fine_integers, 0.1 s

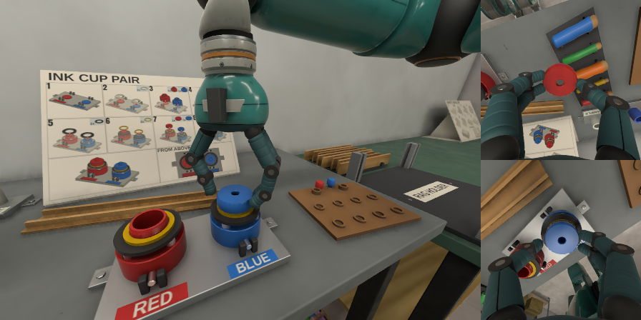R 383 -108 88, 1 -2 -100, -64 -77 1, 54, tips 0 -36 145, 12 35 146, -12 35 147. L 396 242 121, 0 1 -100, 32 95 0, 45, tips 0 31 145, 12 -31 146, -12 -31 146. Base. Head -23 20. Camera 193 -37 207, 86 -37 -34, -40 -92 0
38320,-10794,8752,29411,-10656,180,5437,0,-3643,14494,1152,3515,14635,-1152,3492,14652,39551,24180,12087,-5062,-30975,-86,4473,0,3104,14512,1151,-3098,14595,-1151,-3060,14609,0,0,0,-4084,3497

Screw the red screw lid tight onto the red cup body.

38186,-10848,8752,31121,-2675,84,5451,0,-3587,14493,1151,3531,14637,-1151,3502,14658,39549,24176,12060,-5061,-30968,-84,3025,0,-71,13371,1152,-393,13695,-1152,-342,13718,-3,-1,0,-4060,3497
